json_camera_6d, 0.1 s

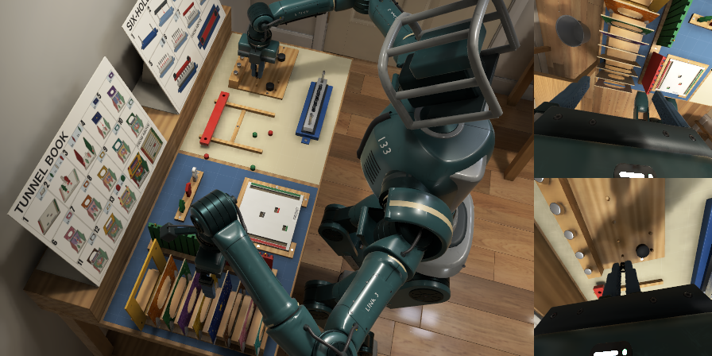R -29 -318 1626, -5 55 83, 96 25 -10, 9. L -93 170 1055, -3 54 84, 26 -81 53, 110. Base. Camera 2067, 4 -54 -84
{"right": {"position": [-0.029, -0.318, 1.626], "rotation": [0.267, -0.798, 0.541, 0.962, 0.252, -0.103], "gripper": 0.009}, "left": {"position": [-0.093, 0.170, 1.055], "rotation": [-0.966, -0.230, 0.117, 0.257, -0.809, 0.529], "gripper": 0.110}, "base": [0.000, 0.000, 0.000]}

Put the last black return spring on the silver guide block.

{"right": {"position": [-0.016, -0.332, 1.583], "rotation": [0.267, -0.798, 0.540, 0.962, 0.251, -0.106], "gripper": 0.000}, "left": {"position": [-0.093, 0.170, 1.056], "rotation": [-0.966, -0.230, 0.117, 0.257, -0.809, 0.529], "gripper": 0.110}, "base": [0.000, 0.000, 0.000]}
